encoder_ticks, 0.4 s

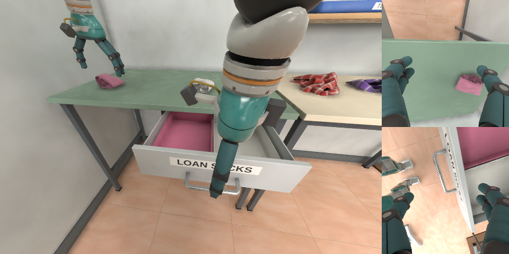R joints 96 38 -93 117 -108 72 -63, 370 -26 170, 16 2 -99, 96 -23 15, 116, tips 0 -67 145, 12 66 147, -12 66 147. L joints 85 58 -64 56 -103 86 108, 632 399 267, 14 15 -98, -2 99 15, 116, tips 0 67 145, 12 -66 146, -12 -66 147. Torso joints 471. Base. Head 9 36. Camera 194 13 359, 80 12 -58, 15 -99 0
3144,2483,991,3384,816,2869,1329,116,0,-67,145,12,66,147,-12,66,147,3011,2702,1319,2691,876,3022,3274,116,0,67,145,12,-66,146,-12,-66,147,471,0,0,2048,2145,2453

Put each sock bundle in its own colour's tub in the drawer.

3133,2530,1037,3323,847,2857,1411,116,0,-67,145,12,66,147,-12,65,147,3011,2702,1319,2691,876,3022,3274,116,0,67,145,12,-67,146,-12,-66,147,471,0,0,2048,2145,2453
